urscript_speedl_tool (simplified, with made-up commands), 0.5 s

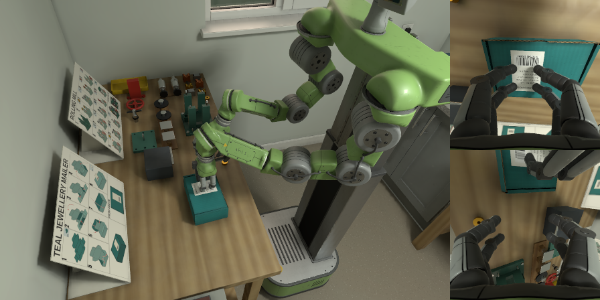R -39 904 855, -38 92 -14, -87 -40 -29, 79, tips 18 -48 147, 18 47 147, -18 47 147, -18 -47 147. L -44 940 719, -5 100 2, 30 3 -95, 26, tips 19 21 146, 18 -21 147, -18 -22 146, -18 22 146. Base. Camera 1893, 3 72 69, 100 -4 0

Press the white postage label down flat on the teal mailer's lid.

right: speedl(in_tool([-0.049, 0.040, -0.012, 0.17, -0.01, 0.01]), a=5)
right: rq_move(95)
right: set_thumb([0.000, 0.000, 0.000])
right: set_index([0.000, 0.000, 0.000])
right: set_middle([0.000, 0.000, 0.000])
right: set_ring([0.000, 0.000, 0.000])
left: speedl(in_tool([0.005, 0.001, 0.030, -0.04, 0.00, 0.00]), a=5)
left: rq_move(206)
left: set_thumb([0.000, -0.002, 0.000])
left: set_index([0.000, 0.004, 0.000])
left: set_middle([0.000, 0.003, 0.000])
left: set_ring([0.000, -0.004, 0.000])
set_base([0.000, 0.000, 0.000])
